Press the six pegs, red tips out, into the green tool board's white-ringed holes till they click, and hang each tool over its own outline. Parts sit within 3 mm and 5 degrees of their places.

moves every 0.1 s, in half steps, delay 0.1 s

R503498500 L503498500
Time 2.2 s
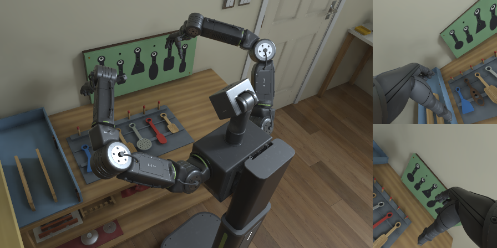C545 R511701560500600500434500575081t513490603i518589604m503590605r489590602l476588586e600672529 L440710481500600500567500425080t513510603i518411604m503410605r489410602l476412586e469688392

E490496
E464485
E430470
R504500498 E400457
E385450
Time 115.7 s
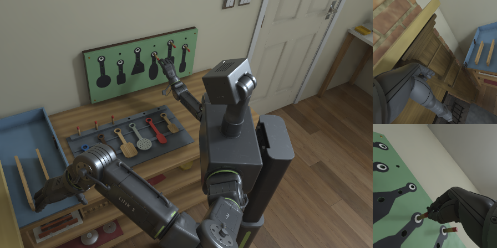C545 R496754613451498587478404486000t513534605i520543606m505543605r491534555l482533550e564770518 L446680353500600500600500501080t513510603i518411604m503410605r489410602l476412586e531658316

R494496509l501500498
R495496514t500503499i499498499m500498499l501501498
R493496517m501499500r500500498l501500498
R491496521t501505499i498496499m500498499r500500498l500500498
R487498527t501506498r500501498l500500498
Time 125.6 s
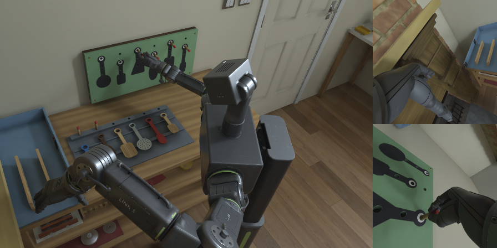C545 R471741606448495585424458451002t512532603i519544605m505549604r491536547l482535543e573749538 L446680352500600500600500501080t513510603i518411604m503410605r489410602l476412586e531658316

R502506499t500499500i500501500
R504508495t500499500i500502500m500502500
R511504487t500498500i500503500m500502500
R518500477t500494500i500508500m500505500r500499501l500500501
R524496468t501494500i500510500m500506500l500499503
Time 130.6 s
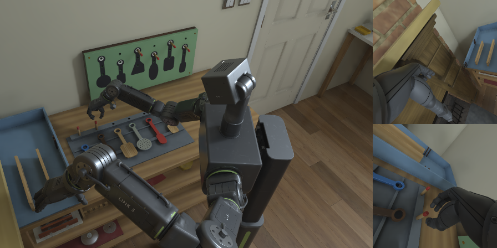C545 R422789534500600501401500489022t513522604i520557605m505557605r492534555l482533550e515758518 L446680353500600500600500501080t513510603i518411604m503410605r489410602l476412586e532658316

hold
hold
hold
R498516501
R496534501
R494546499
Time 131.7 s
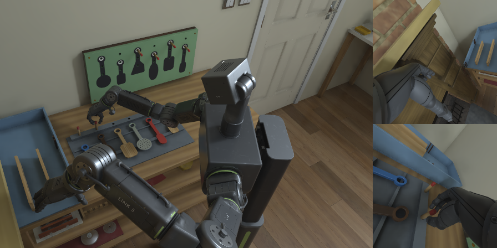C545 R421798534500600500401500489015t513525604i520553605m505553605r492534555l482533550e514759516 L445680353500600500600500501080t513510603i518411604m503410605r489410602l476412586e531658316

Rt500504500i500495500m500496500
Rt500504500i500494500m500496500
Rt500504500i500494500m500496500
Rt500501500i500497500m501500500
R503486500t500506498i499498499m500498499r500500499
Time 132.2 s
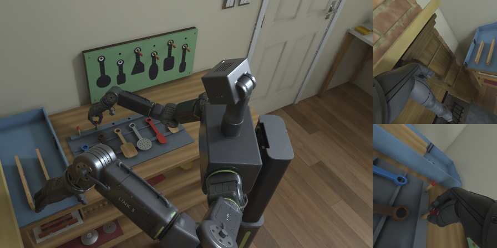C545 R421798534500600500401500489006t513529605i520546606m505549605r492534555l482533550e514759516 L446680353500600500600500501080t513510603i518411604m503410605r489410602l476412586e531658316

R503466500t501510496i499497498m500496498r500500498l501501498
R506446505502500503500t501513495i499496497m499495497r500500497
R514432512509500506500t501511496i499495497m500494497
R527430527523502515500i498494498m500493497r500500498l500500498
R543432550542502524500r500500498
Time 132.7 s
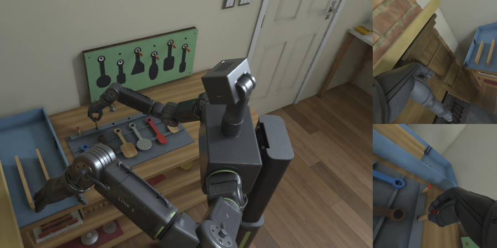C545 R421791534499600502401499489003t513532604i520545605m505549605r492534553l482534548e515759517 L445680353500600500600500501080t513510603i518411604m503410605r489410602l476412586e531658316

R558436567556500533500r500500498l500500498
R568438577566500541500
R573438581570498543500r500500498l500501498e618526523
R575438584574500545500
R575438587576500544500
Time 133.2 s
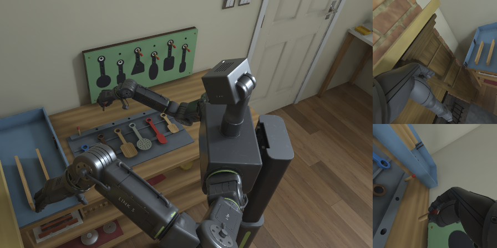C545 R431778549477589538403480486003t513531604i520545605m506549605r492533550l482534545e534763524 L446680353500600500600500501080t513510603i518411604m503410605r489410602l476412586e531658316

R575438587576500544500i499495498r500501498l500501498
R573440588576500544500
R573440591574500545500
R573444591574500545500
R570446587572502542500r499501499
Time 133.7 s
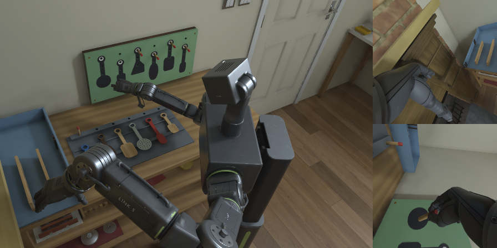C545 R445764568454548575412462470003t513531604i520545605m506549605r492534548l482535543e556766524 L446680353500600500600500501080t513510603i518411604m503410605r489410602l476412586e531658316

R557456579563502536500
R537470565547502528500
R518482549530502518500
R507490530
R503494518
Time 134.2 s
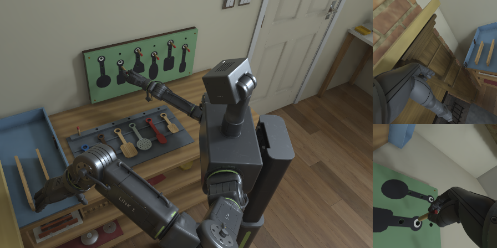C545 R455754583448503585422457454003t513531604i520545605m506549605r491535547l482535543e561767522 L446680353500600500600500501080t513510603i518411604m503410605r489410602l476412586e531658316

hold
hold
Rt501510497m499492496r500501500
hold
hold
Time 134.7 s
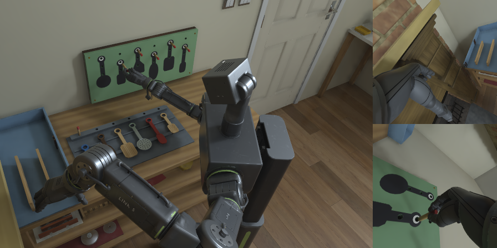C545 R455753586449500586422457454003t513531604i520545605m505549605r491535547l482535543e560767522 L446680353500600500600500501080t513510603i518411604m503410605r489410602l476412586e531658316

R495504511504498502500
R490508520507498503500
R486506522507498503500
R488500518504498502500
R491494511
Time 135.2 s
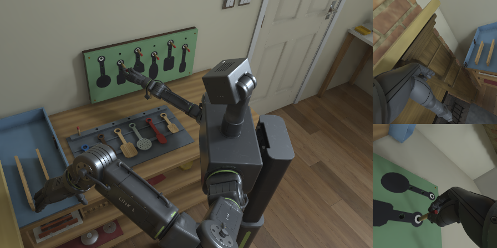C545 R453754588448497585423458452003t513531604i520545605m505548605r491536547l482535543e558766523 L446680353500600500600500501080t513510603i518411604m503410605r489410602l476412586e531658316

R491492509
R493494510
R492496513
R493498515
R494498512
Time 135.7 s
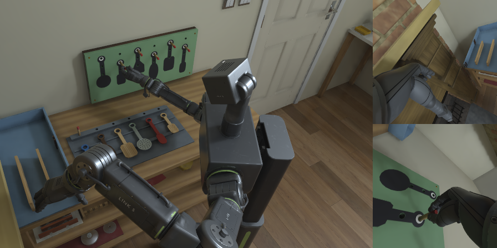C545 R451753591447496585424458451003t513531604i520545605m505548605r491536547l482535543e555765525 L446680353500600500600500501080t513510603i518411604m503410605r489410602l476412586e531658316

hold
hold
R501500504
hold
hold
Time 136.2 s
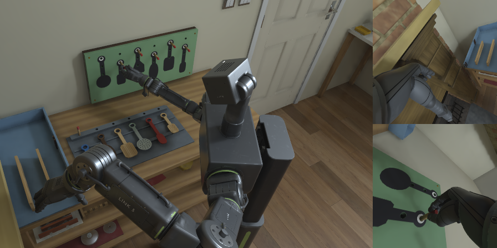C545 R450754592447497585424458451003t513531604i520545605m505548605r491536547l482535543e554764526 L446680353500600500600500501080t513510603i518411604m503410605r489410602l476412586e531658316

R499498506t500513495
R497500510t500511496m500493497
R495500511t500504499i500499499m500498499
Rt500499500i500501500m500501500
R499504506t500498500i500502500
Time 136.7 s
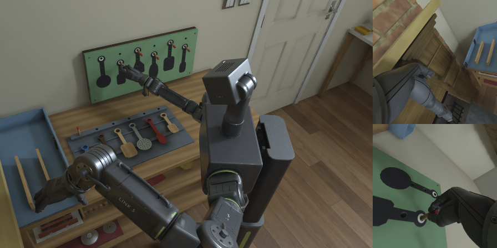C545 R450754593447496585424458451003t513531604i520545605m505548605r491536547l482535543e553764527 L446680352500600500600500501080t513510603i518411604m503410605r489410602l476412586e531658316

R503506500t500498500i500502500m500502500
R507506493t500497500i500503500m500502500
R513502483t500494500i500507500m500506500r500499501l500499501
R518498474i500509500m500506500r500498503
R523496466m500504500r500498505l500498504
